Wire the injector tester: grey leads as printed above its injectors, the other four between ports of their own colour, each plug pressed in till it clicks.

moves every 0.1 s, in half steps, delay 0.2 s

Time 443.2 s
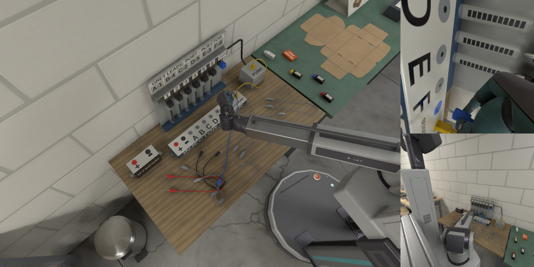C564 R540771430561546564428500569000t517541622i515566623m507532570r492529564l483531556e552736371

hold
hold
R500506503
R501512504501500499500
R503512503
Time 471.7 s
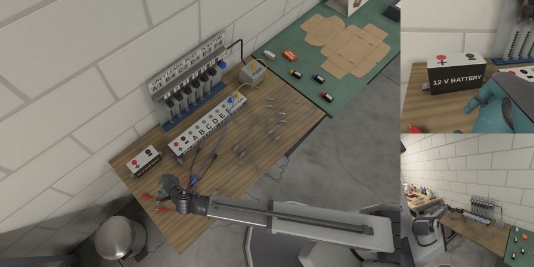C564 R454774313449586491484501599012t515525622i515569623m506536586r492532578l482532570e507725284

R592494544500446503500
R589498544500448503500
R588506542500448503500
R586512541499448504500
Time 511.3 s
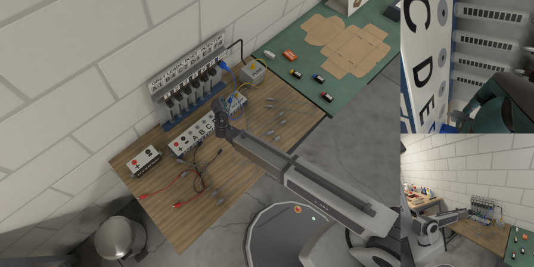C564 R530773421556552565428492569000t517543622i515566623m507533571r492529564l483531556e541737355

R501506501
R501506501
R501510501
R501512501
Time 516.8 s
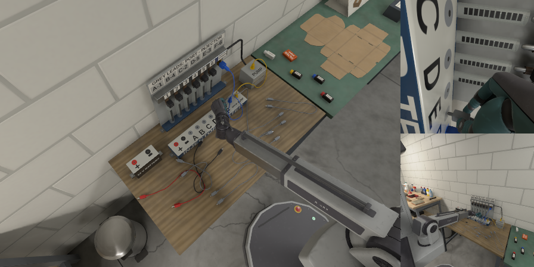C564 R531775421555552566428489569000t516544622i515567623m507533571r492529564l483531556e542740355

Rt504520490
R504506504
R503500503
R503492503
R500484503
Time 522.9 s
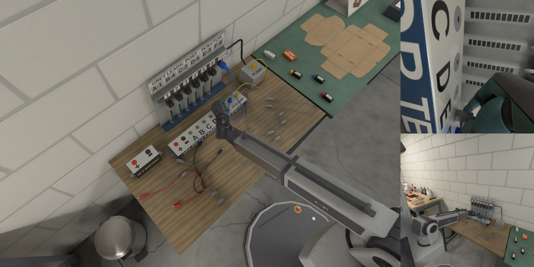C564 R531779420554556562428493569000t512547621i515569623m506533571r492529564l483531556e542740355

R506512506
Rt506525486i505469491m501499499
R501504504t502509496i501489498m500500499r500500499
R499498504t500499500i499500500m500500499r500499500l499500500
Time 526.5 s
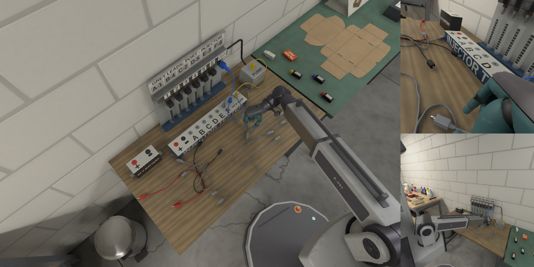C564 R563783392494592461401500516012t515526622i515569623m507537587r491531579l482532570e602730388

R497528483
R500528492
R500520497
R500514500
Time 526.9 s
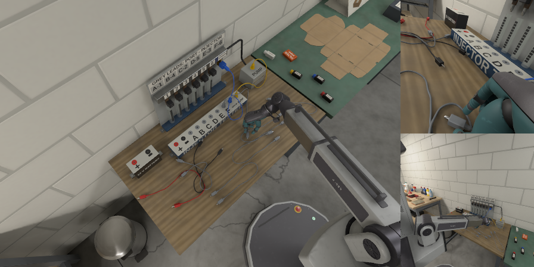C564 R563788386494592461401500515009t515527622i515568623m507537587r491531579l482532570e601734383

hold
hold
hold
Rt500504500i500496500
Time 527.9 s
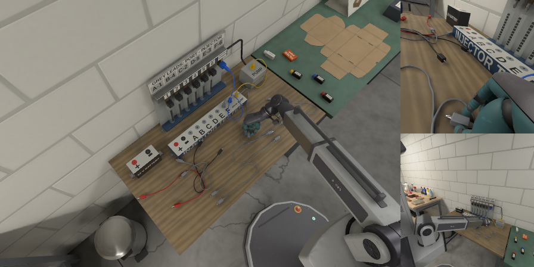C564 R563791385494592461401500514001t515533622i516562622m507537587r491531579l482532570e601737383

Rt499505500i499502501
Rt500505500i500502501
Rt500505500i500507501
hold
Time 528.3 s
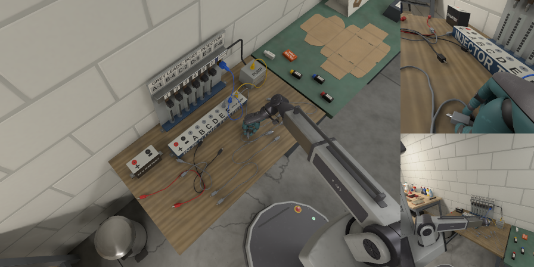C564 R563791385494592461401500514000t515536622i515565622m507537587r491531579l482532570e601737383

Rt500506497i500493499m500499499r500500498l500500499
Rt501512494i502484497m500498496r500499496l501499497
Rt502518491i503478495l501499496
Rt501515493i502485496m500498496r500499496l502499496
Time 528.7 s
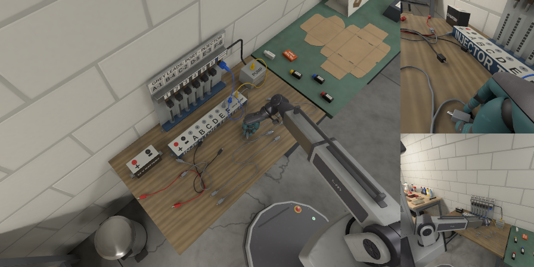C564 R563791385494592461401500514000t516540622i515569623m507537587r491531579l482532570e601737383

Rt501516493m500498496r500499496l502499496
R501498501m500498496r500499496l501499496
R500494500i502485496m500498496r500499496l501499496
R500488500t501516493i502484496m500498496r500499496l501499496
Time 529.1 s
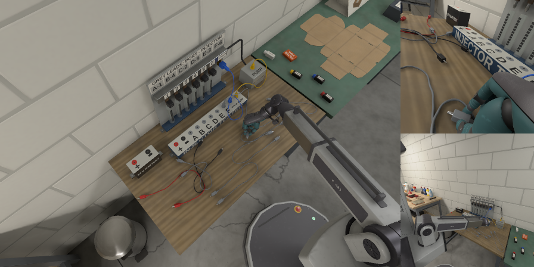C564 R563791385494592461401500514000t516541621i515565622m506536584r491530574l483531565e601737383

R500480500t502517492m500499496r500499496
R503466500i503483496m500499496r500499496l500500498
R506452497m500499496r500499496
R510436490i503482495m500499496r500500496l500501499
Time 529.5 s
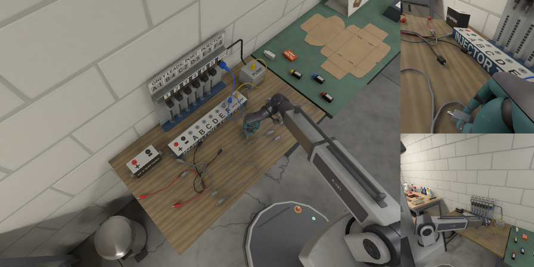C564 R563788385494592461401500514000t516541621i515565622m506534581r492529570l484530560e601735383

R511420486t501517492i502481495m500499496r500500496l500501499
R514418486t501518492m501499496
R511428489499500499500t502519491i503480494m501499496r500500497
R507452493m500499496r500500497
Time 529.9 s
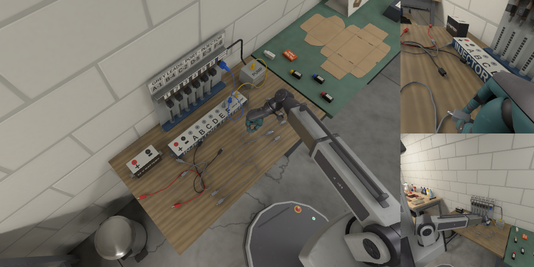C564 R564775384494592461401499514000t516541621i515565623m506534577r492528567l484530557e603723380

R503478497m500499496
hold
hold
hold
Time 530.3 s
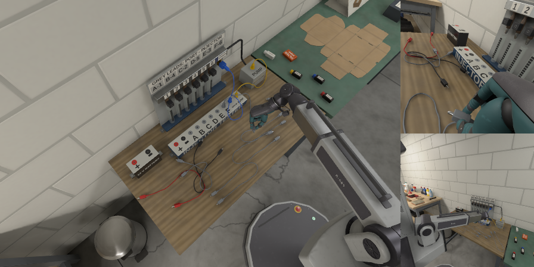C564 R566764382495592461401500514000t516541621i515565622m507533572r492528565l483531557e604714378

hold
B500501500
B501507500
B502518500
B504530500
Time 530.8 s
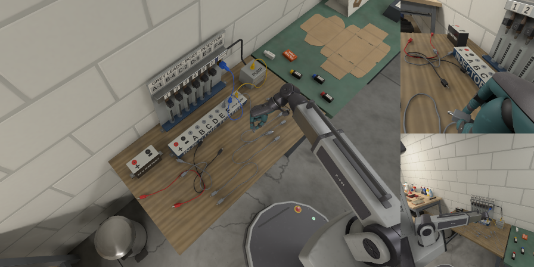C564 R566764382495592461401500514000t516541621i515565622m507532571r492528565l483531557e604714378

B506542500
B507552500
B508559500
B509563500
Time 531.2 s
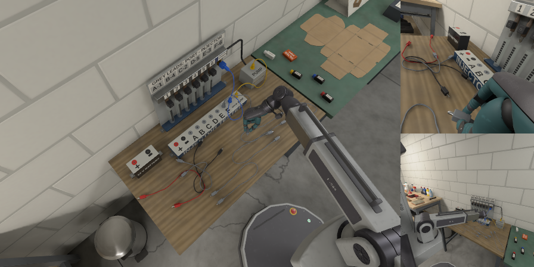C564 R558764378494592461401500514000t516541621i515565622m507532571r492528565l483531557e593714374

B509565500
B509564500
B508560500
B507554500
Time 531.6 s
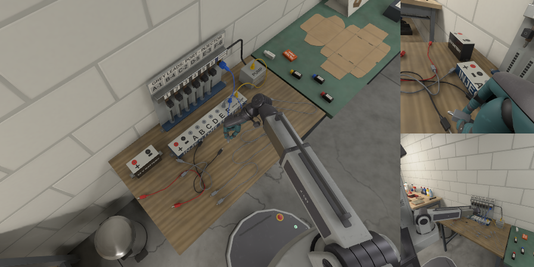C564 R530764368495592461401500514000t516541621i515565622m507532571r492528565l483531557e569714364

B506545500
B505534500
B503521500
hold
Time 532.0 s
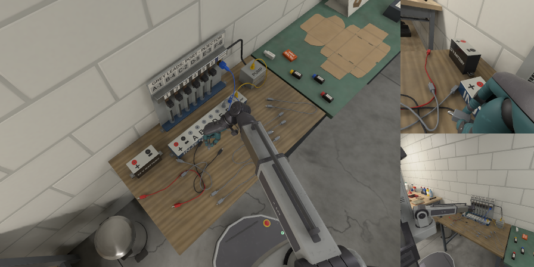C564 R508764359495592461401500514000t516541621i515565622m507532571r492528565l483531557e547714356

hold
hold
hold
R499498501
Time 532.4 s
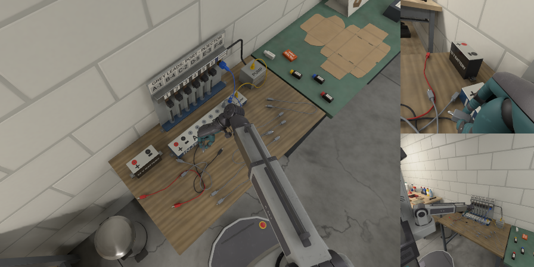C564 R504764358495592461401500514000t516541621i515565622m507532571r492528565l483531557e542714354

R501492513500504500500
R503482525500510500500
R504476538500524500500
R508472548500538500500
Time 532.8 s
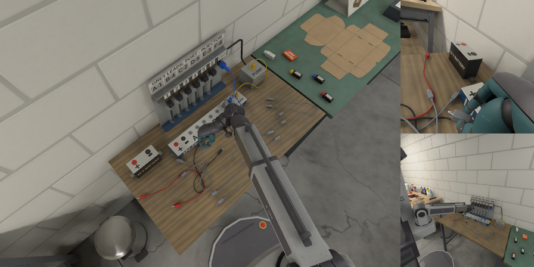C564 R504764359494592461401500515000t516541621i515565622m507532571r492528565l483531557e542714354

R513468561500550497500
R516466566500558497500
R517464571501562499500
R520466571501564499500t503518492m500500499r500501498
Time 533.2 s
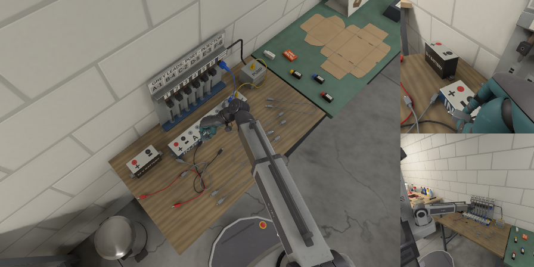C564 R505758368486592463408501539000t516541621i515565622m507532571r492528565l483531557e546708356

R521468569501564499500
R524468566501562499500
R525470565501562499500
R525474562501562496500
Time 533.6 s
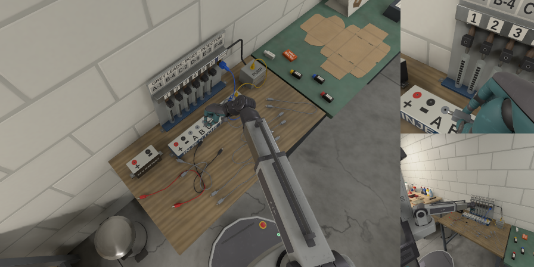C564 R509751383472592473435502576000t516541621i515564622m507532570r492529564l483531557e550702354

R525474562501564496500
R527476561501564499500
R530478561501564499500
R530478561501564496500
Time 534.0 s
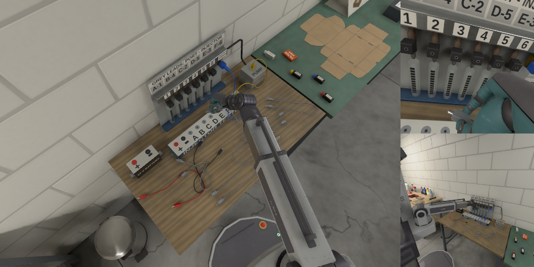C564 R514745397465593488474503596000t516541621i515564622m507533570r492529564l483531557e549696353

R528480559501562496500
R528484557501562496500
R530486558501564496500
R527488558501564496500
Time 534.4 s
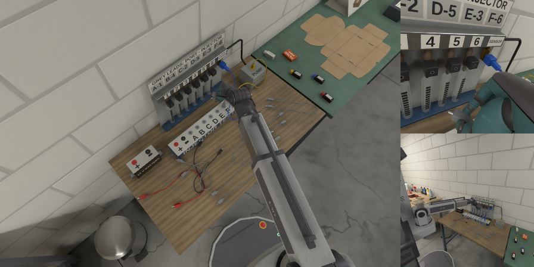C564 R519740409464593503513502599000t516541621i515564622m507533570r492529564l483531557e543692356

R524492558500560497500
R517498557500554497500
R506502557500540497500
R497508554500526497500
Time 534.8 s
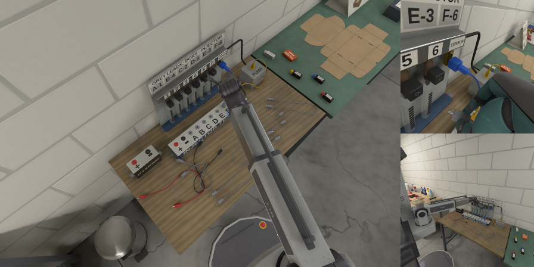C564 R525738421470594518555501583000t516541621i515564622m507533570r492529564l483531557e535690365

R492510542500514497500
R487508530
R490504516
hold
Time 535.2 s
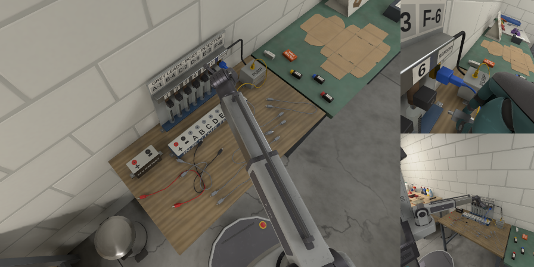C564 R526739433477594525575500566000t516541621i515564622m507533570r492529564l483531557e528691376

hold
hold
R496498504501504501500
R492498508503508503500
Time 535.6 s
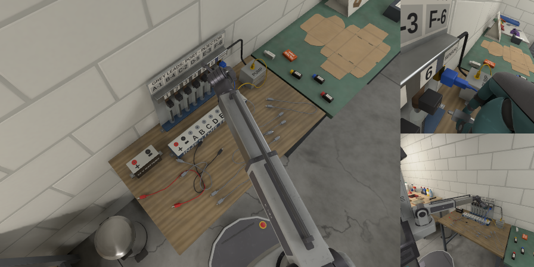C564 R525739435478594525575500566000t516541621i515564622m507533570r492529564l483531557e526692378

R487498510503510503500
R487500510503510503500
R492500508
R496500507
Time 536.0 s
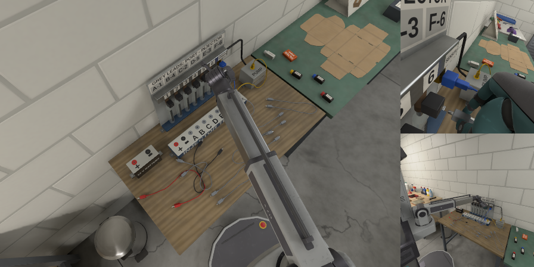C564 R523739437478593528578500562000t516541621i515564622m507533570r492529564l483531557e524692379

R497498506500502500500
R496500507
R493502507
R493502507
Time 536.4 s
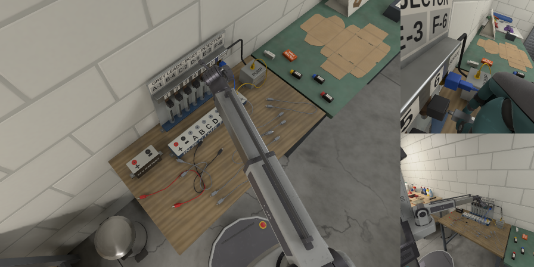C564 R522739438478593529580500560000t516541621i515564622m507533570r492529564l483531557e522692381

R494500506
hold
hold
R494502506501498501500t503522489i504476492
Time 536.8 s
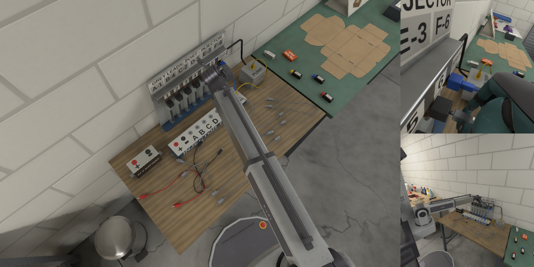C564 R521739439478593530580500559000t516541621i515564622m507533570r492529564l483531557e521692382

R492504506501496501500t505530483i506466487
R490504507503496503500t506531482i507464486
R489504508i507464485
R487504510
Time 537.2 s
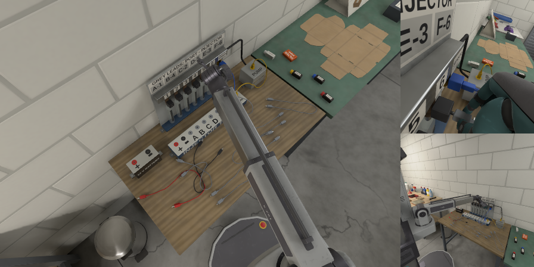C564 R520739439478593530580500560000t515542621i515565622m507533570r492529564l483531557e521692382

R486504511
R484504513
R484504513
hold
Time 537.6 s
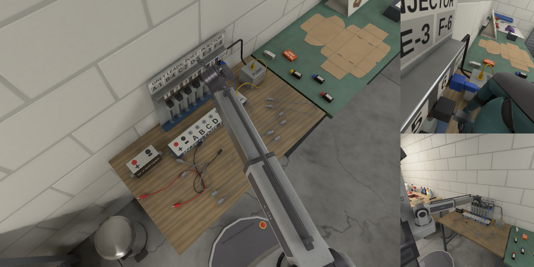C564 R520739440477592531580500560000t514543621i515565623m507533570r492529564l483531557e521693382

hold
R489504506
hold
hold
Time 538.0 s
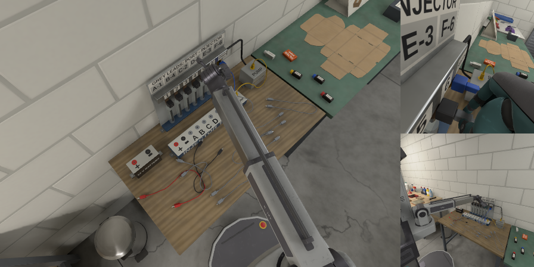C564 R519739441477592531580500560000t513544620i515565623m507533570r492529564l483531557e520693383

hold
Rt509528483i507463484
hold
Rt507522488i505471490
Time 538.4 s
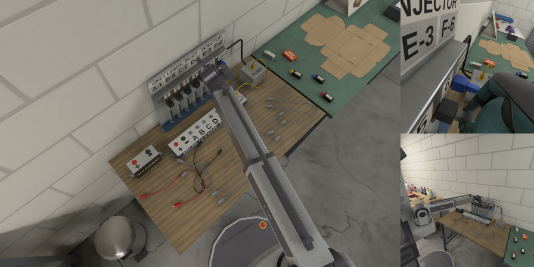C564 R519739441477592531580500560000t513544620i515566623m507533570r492529564l483531557e520693383

R497502503t502508497i501490498r500500499l501500500
R506500500t500499500i500499500r500500501l501500500
R507500501i500501500r499500500l500500501
R506498503500498500500t500499500r500500499l500500501
R506496503r500500499
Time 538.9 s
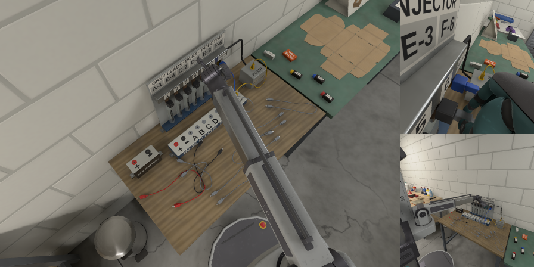C564 R519739441476592531579500561000t514542621i515567623m507533570r493529565l483531556e521692383

R506492503t500498499i500502500
R506482500t500492499i500506500m500500504r500500503l500500503
R508474497t501486500m500501507r499501507l500500505
R517466489t502487501i500503500m499502512r499501505l500501510
